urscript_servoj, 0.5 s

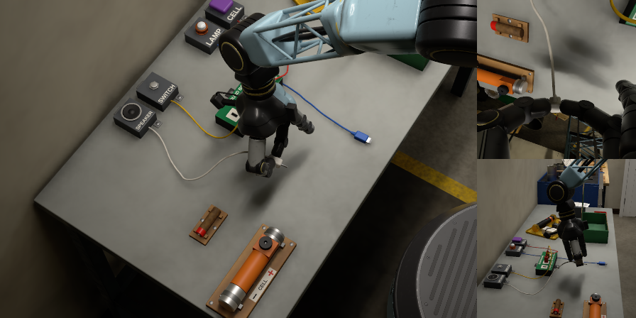R joints -41 43 -37 108 46 60 67, 606 205 115, -26 20 -94, -1 -98 -21, 11, tips 0 -20 157, 30 99 174, 0 14 160, -30 105 172. Torso joints 518. Camera 338 886 1456, 22 -43 -88, -91 -41 -3
servoj([-0.7238, 0.7548, -0.6449, 1.8862, 0.8030, 1.0462, 1.1621])
rq_move(237)
set_thumb([0.000, -0.020, 0.157])
set_index([0.030, 0.099, 0.174])
set_middle([0.000, 0.014, 0.160])
set_ring([-0.030, 0.105, 0.172])
set_torso([0.518])

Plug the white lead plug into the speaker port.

servoj([-0.5821, 0.6122, -0.5707, 1.9147, 0.8314, 1.0159, 0.7780])
rq_move(255)
set_thumb([0.000, -0.006, 0.149])
set_index([0.030, 0.095, 0.176])
set_middle([0.000, -0.012, 0.143])
set_ring([-0.030, 0.108, 0.170])
